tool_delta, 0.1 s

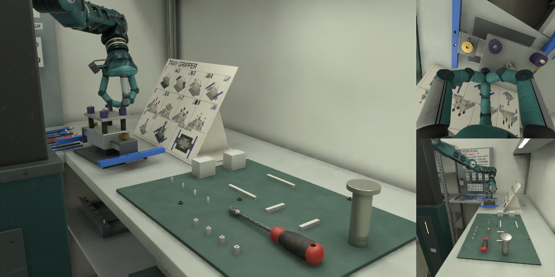R -245 212 1138, 0 100 0, -44 0 90, 5, tips 0 -11 136, 8 5 136, -10 6 137. Base. Camera 361, 0 26 97, 100 0 0

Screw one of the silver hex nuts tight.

R500499501500501489497t500500500i500499500m501499500 B500500500
